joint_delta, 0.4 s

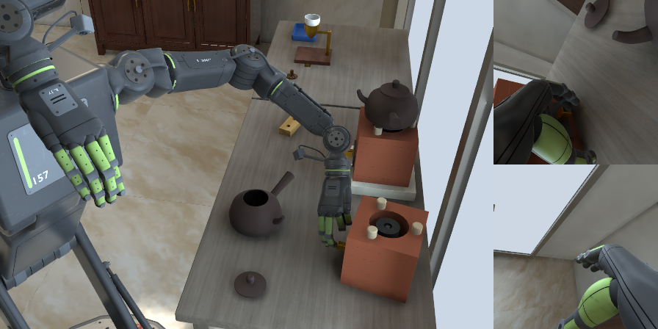R joints 140 34 -86 113 -75 96 -99, 352 -79 504, 0 0 -100, 100 0 0, 96, tips 15 -12 123, 21 106 124, 4 106 125, -13 107 122, -28 104 102. L joints 38 75 -59 75 126 -49 -104, 453 468 44, 29 9 -95, -30 95 0, 70, tips 15 -4 124, 24 -89 125, 7 -89 125, -10 -40 66, -21 -39 60. Torso joints 460. Base. Camera 916 -380 984, -52 59 -62, 75 66 0

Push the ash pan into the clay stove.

L479531501547511526507499t500500500i500500500m498500501r500500500l500500500 B500500500
